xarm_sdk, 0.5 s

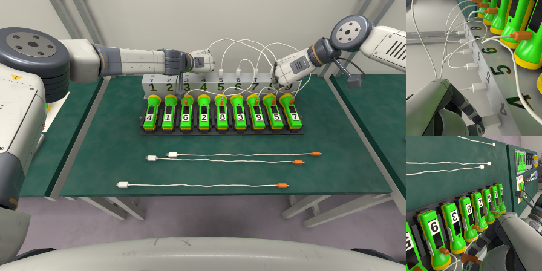R 609 -252 201, 57 -1 -82, -34 91 -24, 0, tips 15 36 125, 16 59 126, 7 45 63, -10 43 56, -22 42 51. L 772 -2 150, 78 -1 -62, -6 100 -8, 0, tips 15 -39 124, 16 -53 125, 7 -45 63, -10 -43 56, -22 -42 51. Base. Head 0 55. Camera 119 -1 604, 57 0 -82, 0 -100 0
right.set_servo_cartesian([609.3, -252.0, 200.8, -163.8, 30.8, -151.2])
right.set_gripper_position(3)
right.move_thumb(15.1, 36.5, 124.5)
right.move_index(15.7, 58.7, 125.6)
right.move_middle(6.8, 45.0, 63.2)
right.move_ring(-10.4, 43.0, 55.9)
right.move_little(-22.0, 41.9, 51.3)
left.set_servo_cartesian([771.7, -1.8, 150.2, -172.7, 51.3, -171.0])
left.set_gripper_position(0)
left.move_thumb(15.0, -39.3, 123.8)
left.move_index(16.4, -53.3, 125.4)
left.move_middle(6.6, -45.3, 62.7)
left.move_ring(-9.7, -42.9, 55.8)
left.move_little(-21.9, -41.8, 50.8)
base.move(0.0, 0.0, 0.0)
head.move(0.0, 55.1)

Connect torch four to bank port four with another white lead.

right.set_servo_cartesian([617.5, -185.3, 195.8, -164.6, 32.3, -152.4])
right.set_gripper_position(0)
right.move_thumb(15.6, 46.4, 121.6)
right.move_index(16.8, 49.6, 122.6)
right.move_middle(6.7, 45.0, 63.2)
right.move_ring(-10.1, 42.5, 56.0)
right.move_little(-21.5, 41.5, 51.4)
left.set_servo_cartesian([756.5, 0.4, 162.2, -172.7, 51.4, -171.1])
left.set_gripper_position(117)
left.move_thumb(15.1, -27.1, 124.3)
left.move_index(14.5, -66.2, 124.8)
left.move_middle(6.6, -44.1, 70.2)
left.move_ring(-10.1, -40.7, 64.9)
left.move_little(-20.9, -38.7, 59.3)
base.move(0.0, 0.1, 0.0)
